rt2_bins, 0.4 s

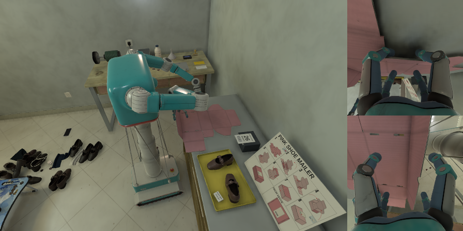R 298 -16 941, 14 -2 -99, -59 80 -10, 120, tips 0 -67 123, 66 0 123, 0 66 123, -67 0 123. L 525 124 849, 4 -57 -82, 67 62 -40, 60, tips 0 37 123, 37 0 123, 0 -37 123, -37 0 123. Base. Camera 53 -998 1842, 14 73 -67, 97 -25 -6

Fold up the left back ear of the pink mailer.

0 151 126 126 131 141 128 12 128 128 128 128 128 128 128 128 128 128 128 128 128 128 128 128 128 128 134 128 128 128 128 128 128 128 128 128 128 128 128 128 128 128
